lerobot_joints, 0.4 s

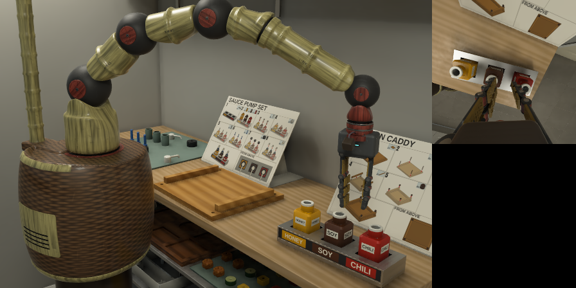R joints 74 47 20 52 -1 60 -79, 240 -746 174, -1 -1 -100, 9 -100 1, 36. Torso joints 342. Base. Camera -938 -1148 664, 78 56 -28, 58 -82 0
{"j1.pos": 74.1, "j2.pos": 46.9, "j3.pos": 20.4, "j4.pos": 52.2, "j5.pos": -0.7, "j6.pos": 59.6, "j7.pos": -78.6, "grip.pos": 28, "t1.pos": 341.6, "forward.pos": 0.0, "left.pos": 0.0, "turn_left.pos": 0.0}

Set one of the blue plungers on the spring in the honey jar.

{"j1.pos": 69.1, "j2.pos": 33.1, "j3.pos": 28.1, "j4.pos": 67.4, "j5.pos": -0.2, "j6.pos": 51.0, "j7.pos": -75.8, "grip.pos": 28, "t1.pos": 341.5, "forward.pos": 0.0, "left.pos": 0.1, "turn_left.pos": 0.0}
